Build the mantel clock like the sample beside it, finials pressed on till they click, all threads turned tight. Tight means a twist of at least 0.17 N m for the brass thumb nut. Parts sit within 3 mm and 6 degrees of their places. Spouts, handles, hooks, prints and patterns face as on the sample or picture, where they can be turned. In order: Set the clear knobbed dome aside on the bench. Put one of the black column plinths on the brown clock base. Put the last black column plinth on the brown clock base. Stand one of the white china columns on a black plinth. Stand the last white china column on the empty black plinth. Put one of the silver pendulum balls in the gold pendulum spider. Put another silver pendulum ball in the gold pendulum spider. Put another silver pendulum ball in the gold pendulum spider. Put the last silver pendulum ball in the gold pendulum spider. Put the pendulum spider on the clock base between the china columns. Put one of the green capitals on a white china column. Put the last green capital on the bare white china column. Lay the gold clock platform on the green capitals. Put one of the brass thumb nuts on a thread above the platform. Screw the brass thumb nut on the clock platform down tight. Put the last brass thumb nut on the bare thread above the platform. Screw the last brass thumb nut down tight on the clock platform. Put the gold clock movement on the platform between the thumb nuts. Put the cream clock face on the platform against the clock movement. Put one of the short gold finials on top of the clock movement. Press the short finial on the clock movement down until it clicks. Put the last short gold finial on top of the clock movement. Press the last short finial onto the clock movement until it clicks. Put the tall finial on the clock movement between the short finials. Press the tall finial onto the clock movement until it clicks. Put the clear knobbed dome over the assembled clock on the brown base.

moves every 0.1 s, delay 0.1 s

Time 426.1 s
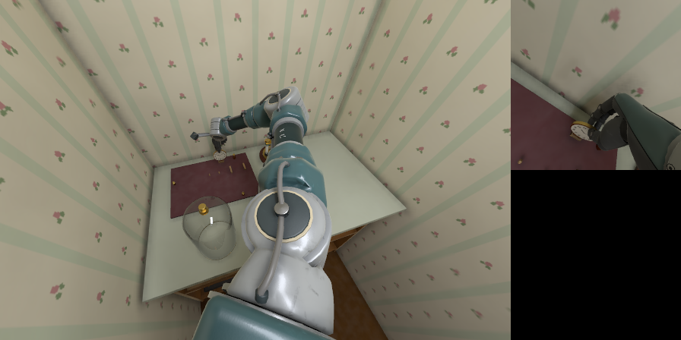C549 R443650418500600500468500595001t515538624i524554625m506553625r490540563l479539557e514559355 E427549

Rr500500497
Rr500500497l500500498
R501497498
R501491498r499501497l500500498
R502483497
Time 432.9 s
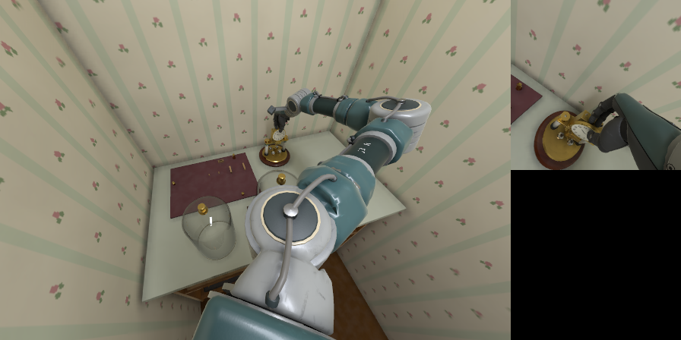C549 R520621427502600507468494594012t515533624i524560625m506561625r490541562l479539557e566552328 E427549

Rr500500502
Rr500500502l500500502
Rr500500502
hold
Rr500499501
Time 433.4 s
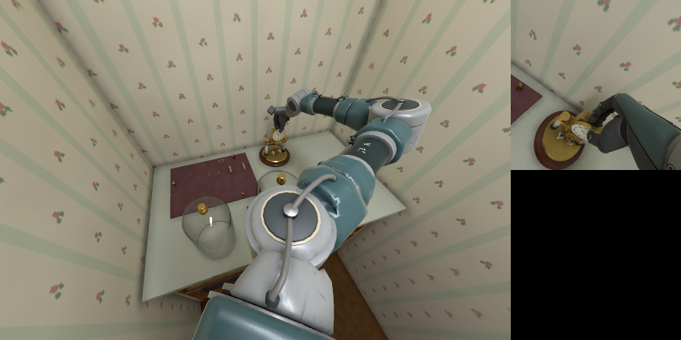C549 R520621427502600507468494594013t515532624i524560625m506561625r490541565l479539560e566552328 E427549

hold
R499496499
R499492499
R499489498
R498488498
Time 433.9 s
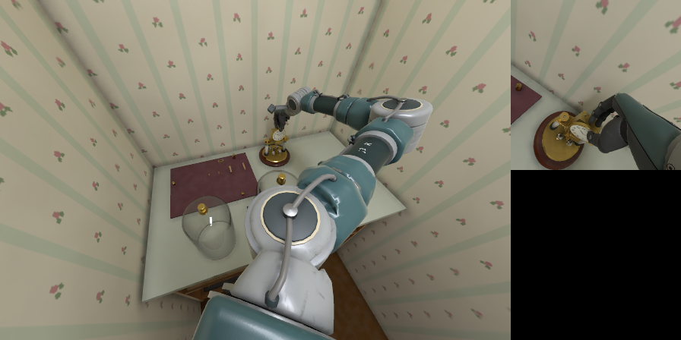C549 R520620427502600507468494594013t515532624i524560625m506561625r490540566l479539560e566552328 E427549

R499491498
hold
hold
hold
Ri500501500
Rt500496501i500507502m500497498
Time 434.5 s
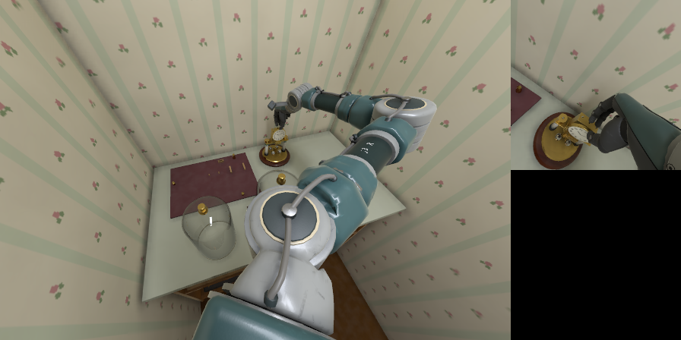C549 R520617426502600507468494594013t515532624i524560625m506561625r490540566l479539560e566551327 E427549

Rt499482502i498522503m499486485
Rt500467501i495534501m499481466
Rt500462498i495536497m500487457
Rt501472496i494524495m501497466
Rt501485497i496511497
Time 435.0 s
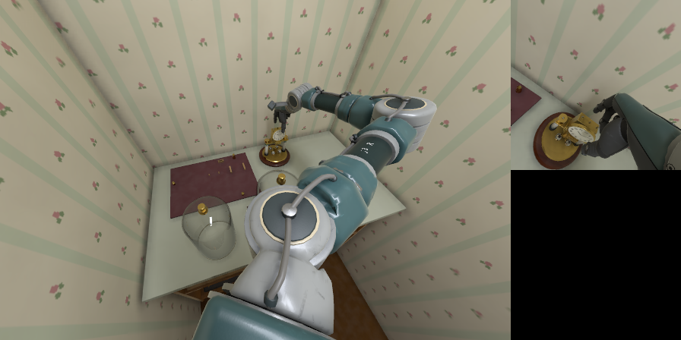C549 R520617426502600507468494594050t514503626i520595627m505542592r490540566l479539560e566551327 E427549

Ri497503499
hold
hold
R492499496t500508501i500497501
R483500493t500512501i500492501
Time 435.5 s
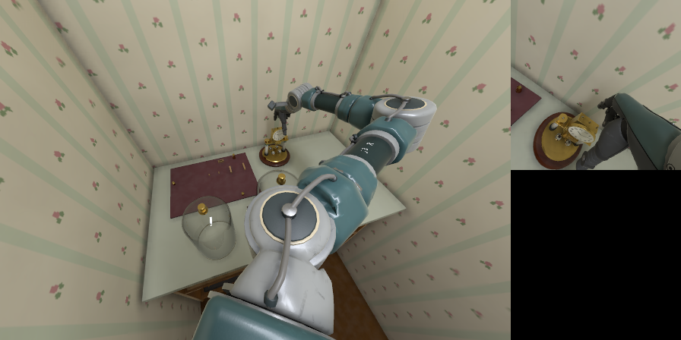C549 R520617426502600507468494594071t515488623i515604624m506543575r490540566l479539560e566551327 E427549

R470503489t500513501i500488501
R461507486t500513500i500490500
R453512482499501501500t500513500e488504513
R449515481499502502500t500513500i500493499e485508516
R447516480499502502500t500513500i500489500e482509518
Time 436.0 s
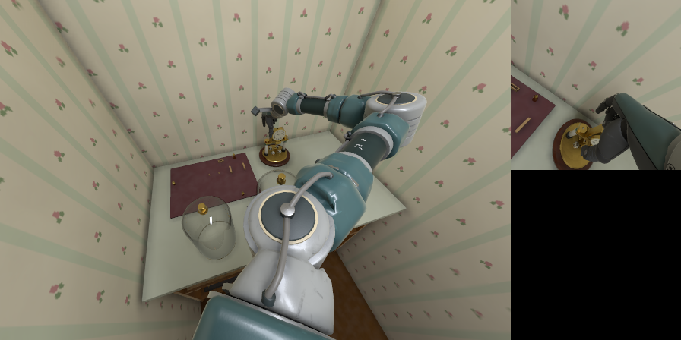C549 R503620420501600506469495595043t515509624i516590626m506543575r490540566l479539560e564550331 E427549

R447515480498502503500t500505500i500489500
R447516479498502503500t500502500i500489500
R447516480498503503500t500501500i500495500
R448517480498503503500i500496500
R448517481498503503500t500503500
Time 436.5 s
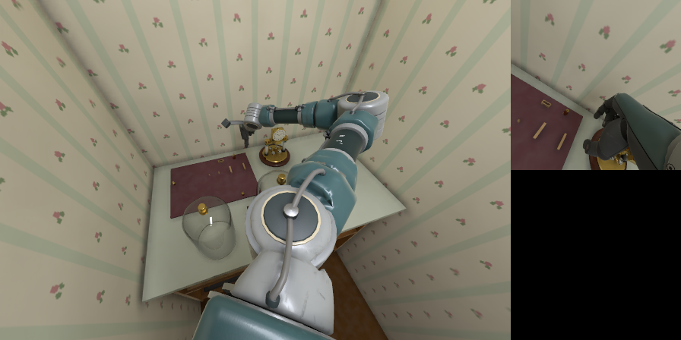C549 R476629410496600503473496596027t515517624i516575626m506543575r490540566l479539560e554554340 E427549

R449517480498503503500t500504499i500493499m500500499l500500499
R449517480498502504500t500501500i500499500l500501500
R449517480498503504500t499501500i499501500
R450517480499503504500m500500501
R449517480499503504500
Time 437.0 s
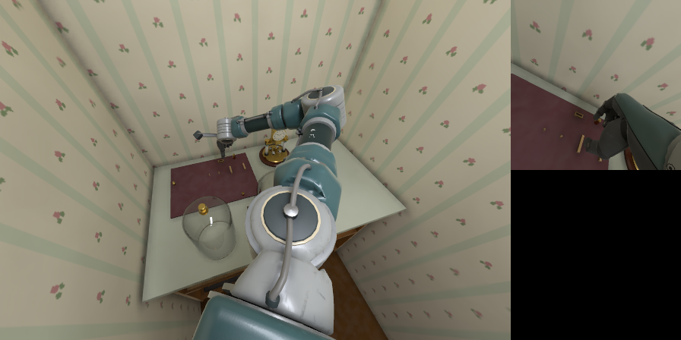C549 R450638400490599500478498597024t515520624i515573626m506543574r490540566l479540560e536556350 E427549

R450517481499502503500l500499500
R450517481498502503500
R450517481498503503500
R449517480499503504500e446506505
R449517480500502503500e445507501
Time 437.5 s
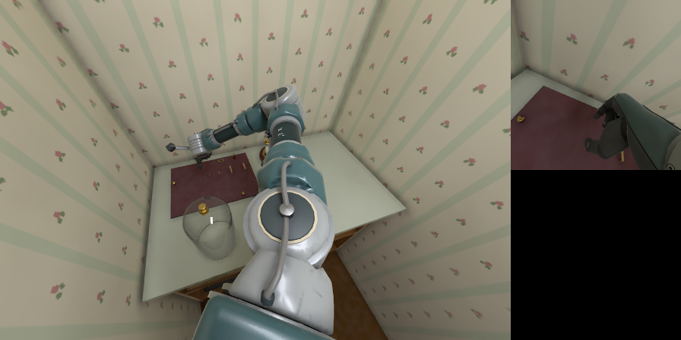C549 R424648390484599497482500598024t515520624i515574625m506543575r490540566l478539560e512558356 E427549

R449515481500502503500
R451517481499502502500
R455516482
R460514484500500501500
R470510487
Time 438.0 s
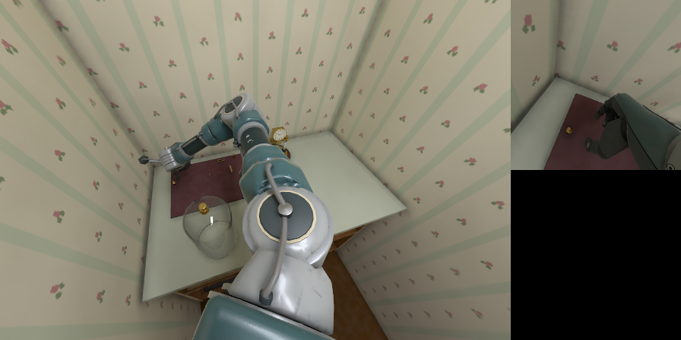C549 R399656381480598497485500599023t515520624i515574625m506543575r490540566l478539560e486563354 E427549

R479506491
R490502495
hold
hold
hold
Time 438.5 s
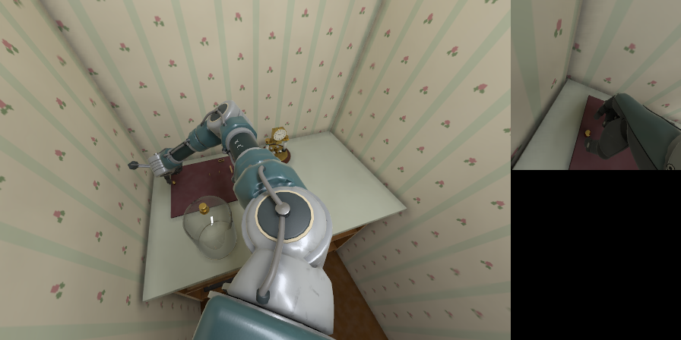C549 R391659378480598497485500599023t515520624i515574625m506543575r490540566l478539560e477567351 E427549

hold
hold
hold
R502499499
hold
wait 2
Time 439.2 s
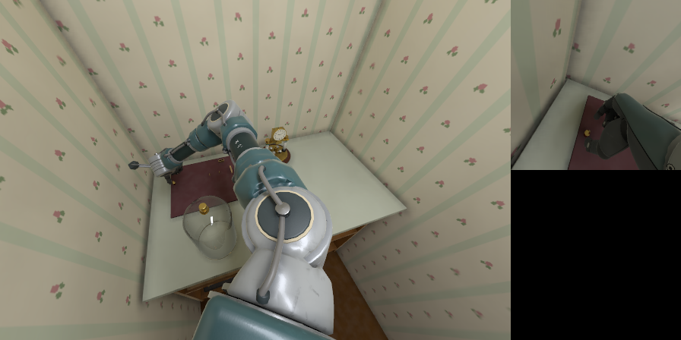C549 R391659378480598497485500599023t515520624i515574625m506543575r490540566l478539560e477566351 E427549

R501505497t500503500i500497500
R501511496t500505500i500494500
R501514496
R501513498t500504500i500494500e492506496
R501508499t500504500i500495500
Rt500501500i500499500
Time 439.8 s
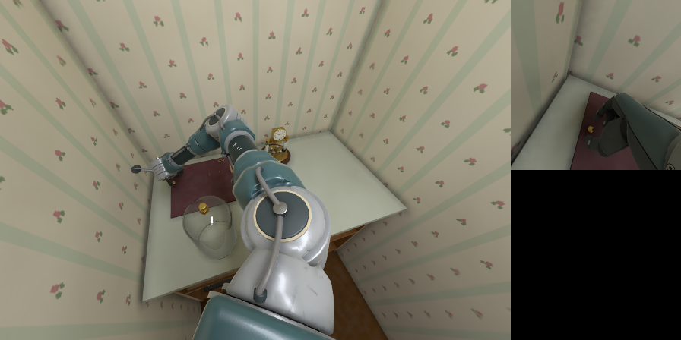C549 R391664377480598496485500599016t515525624i515568626m506543575r490540566l478539560e475569350 E427549

Rt501505499i501493498m500500499r500500499l501500499
Rt500501500i500499500r499500500l501500500
Rt500503499i500495499r500500499l500500499
Rt500500501i500501501r500500501l500501500
Rt500503500i500496500m500500501
Rl500500501
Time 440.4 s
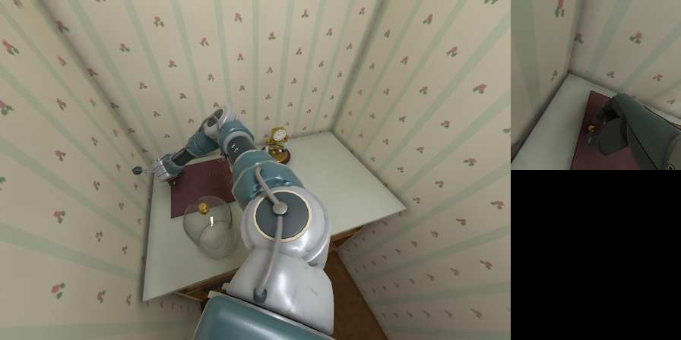C549 R391665377480598497485500599008t515529624i516562625m506543574r490540565l479539559e474569350 E427549

Rt500505500i500495500
Ri501496500
Rt500504500i501496500
Rt500504500i501495500
Rt500504500i500495500
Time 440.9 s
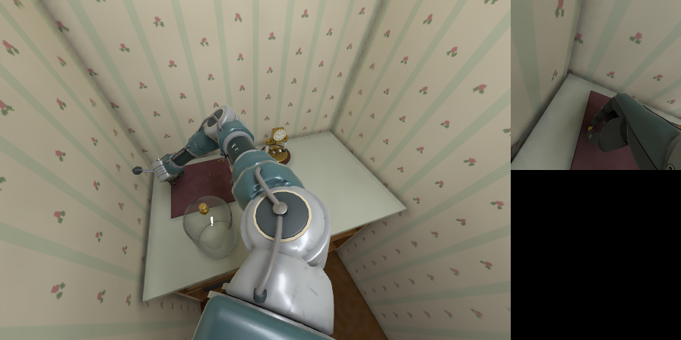C549 R391665377480598497485500599001t515534624i516557625m506543575r490540566l478539560e474569350 E427549

Rt500501500i500499500
Rt500505498i500495498m500500498r500501498l501500499
Rt501507497i501494497m500500497r500500497l501500497
Rt500509497i501492497m500500497r500500497
Rm500500497r500500497l501500497
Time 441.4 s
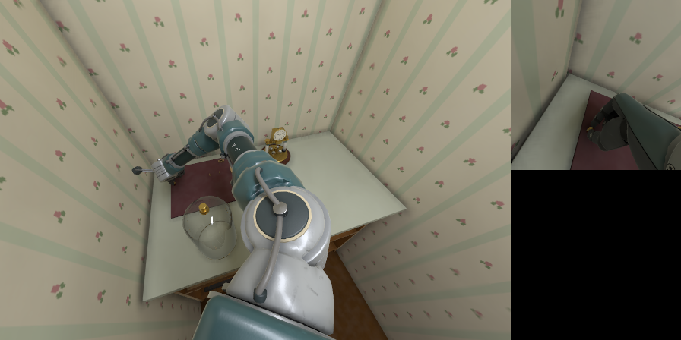C549 R391665378480598497485500599000t515536624i516555625m506543573r490540565l479539559e474569350 E427549

Rm500500497r500500497l501500497
Rt501507498m500500497r500500497
Rm500500497r500500497l500500498
Rt501505499i501495499
Rt500502500i500498500m500500501r500500501l500500501
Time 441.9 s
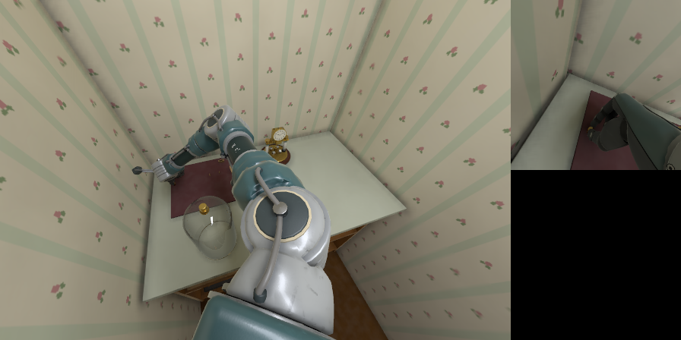C549 R391665378480598497485500599000t515536624i516555625m506543568r491540560l479539554e474569350 E427549

Rt500499500i500501500
hold
Rt500498499i500502499
Rt500498500i500503500
Rt500494500i499508500m500500501r500500501
Rt500494500i499508500m500500502r500500502l500500502
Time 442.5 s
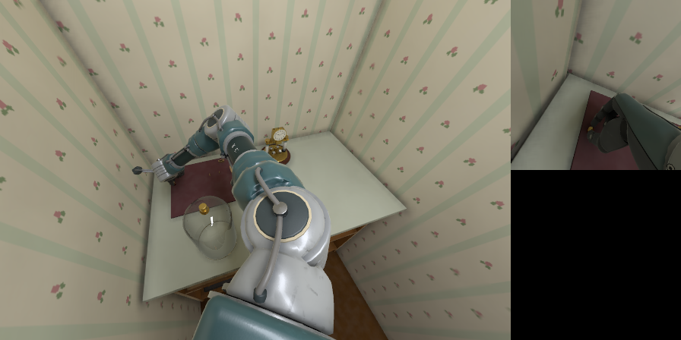C549 R391665377480598497485500599002t515533624i516558625m506544569r491540561l479539556e474569350 E427549

Rt500496500m500500502r500501503
Rm500500502r499501503
Rm500500502r499500502l500500502
Rm500500502r500500502
Rm500500502r500500501l500500502
hold
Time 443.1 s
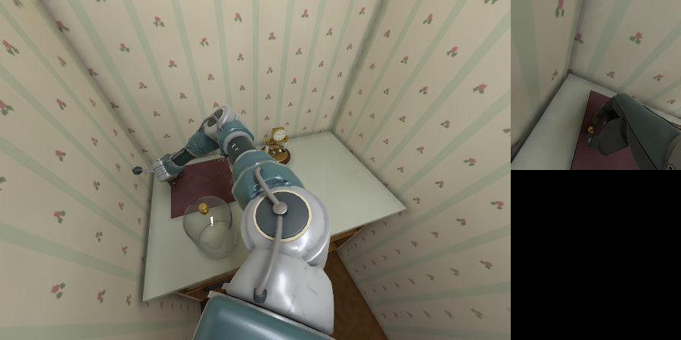C549 R391665377480598497485500599011t515528624i515565625m506543574r490540566l479539559e474569350 E427549

hold
R501500498
R501502497
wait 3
Rt500502500i500498500
Rt500504500i500496500
R501499498
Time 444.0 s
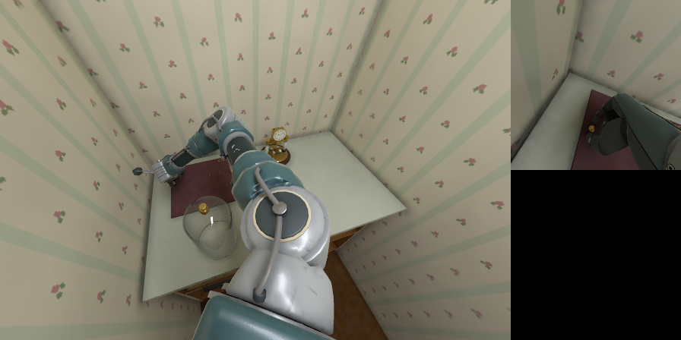C549 R391666377480598497485500599010t515529624i515565625m506543574r490540566l478539560e474570350 E427549

Rt500504500i500496500
Rt500503500i500496500
Rt500503500i500496500
Rt500503500i500496500
Rt500503500i501495500
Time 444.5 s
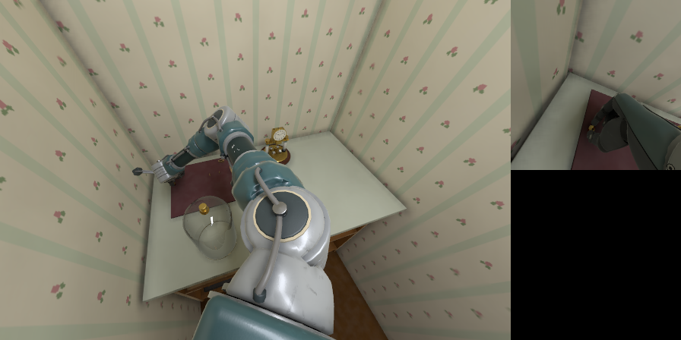C549 R391666377480598497485500599002t515534624i516559625m506543574r490540566l478539560e474570350 E427549

Rt500500501i500499500
Rt501504499i501496498m500500499r500500499l500500499
R501499499t501507497i501494497m500500497r500500497l501500497
hold
Rt501508498i501493498m500500497r500500497l501501497
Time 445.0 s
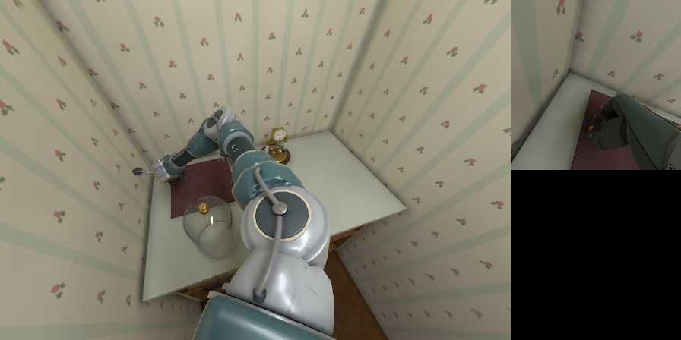C549 R391666377480598497485500599000t515535624i516556625m506544573r490540565l478539559e474570350 E427549

Rm500500497r500500497l501500498
Rm500500497l500500498
R501498498m500500497r500500497l500500498
R502492499
R505484500m500500497r500501498l500501498
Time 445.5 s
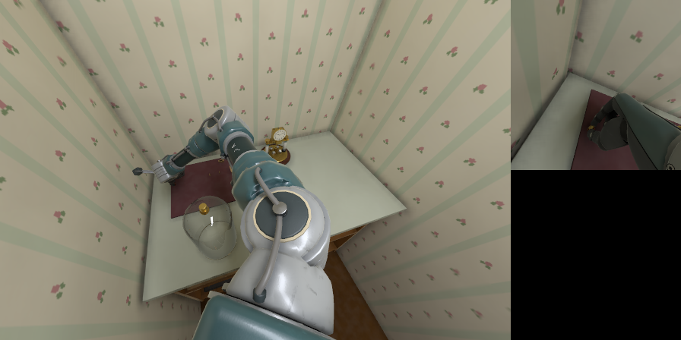C549 R392666377480598497485500599000t515536624i516556625m507544569r490540560l479539555e474570350 E427549

R518480506
R532479512
R543478516500501500500m500501498r500501499l500501499
R548478518
R551478519500502500500e550485507
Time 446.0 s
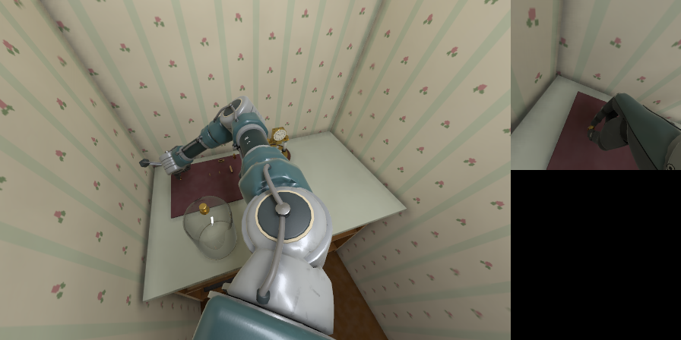C549 R402657382480598497485500599000t515536624i516556625m507544565r490541558l478541553e488564354 E427549

R551480519500502500500e549486504
R550480519500502500500e550489500
R550481519500502500500e549492498
R551479520500503500500
R551480519500503500500
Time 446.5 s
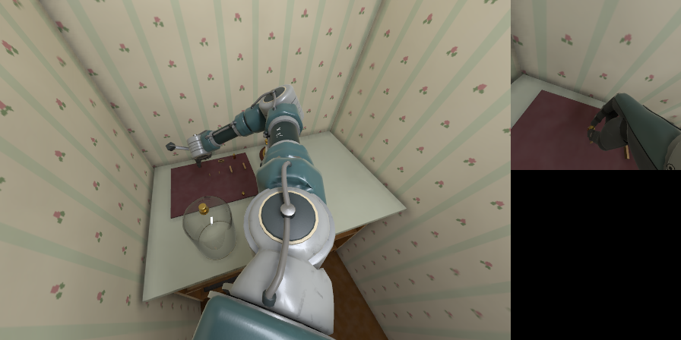C549 R428647393480598498489500599000t515536624i516556625m507545564r490542558l478541552e513558356 E427549

R551480519500503499500
R551481519500503499500
R551481520500503500500
R551481520500503500500
R551481519e535500482
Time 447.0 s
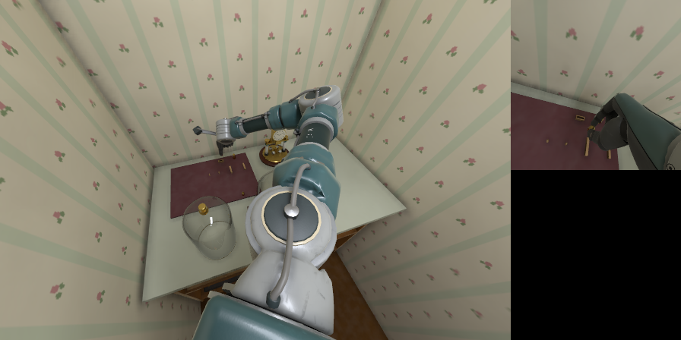C549 R453637404480598499494500600000t515536624i516556625m507545564r490542558l478541552e537556350 E427549

R551480519500502500500e533500482
R551481520500503500500e529500482
R551481520501503500500
R550481520501503499500
R550481520
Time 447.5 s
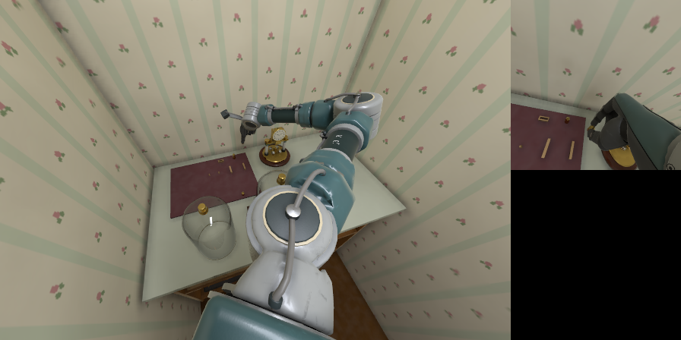C549 R479627415480598500498500600000t515536624i516556625m507545564r490542558l478541552e553555340 E427549

R550481521500502500500
R550482520500502500500e513501489
R546483518e510502491
R540485516
R530489512
